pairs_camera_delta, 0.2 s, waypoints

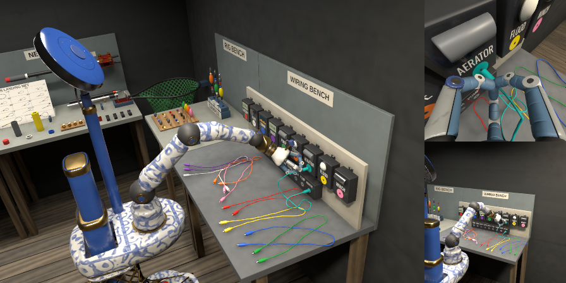R 398 130 1629, 82 58 -3, -55 75 -37, 1, tips 0 -9 130, 8 1 134, -8 1 134. Base. Camera 1930, -10 -87 -49

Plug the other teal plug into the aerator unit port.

position x=+5 y=-1 z=+1 rotation rx=+0.0 ry=+0.0 rz=-0.1 grip=+2 thumb thumb_x=+0 thumb_y=+9 thumb_z=-6 index index_x=-21 index_y=-8 index_z=-18 middle middle_x=+21 middle_y=-9 middle_z=-19 | base forward=+0 left=+0 turn_left=+0.0
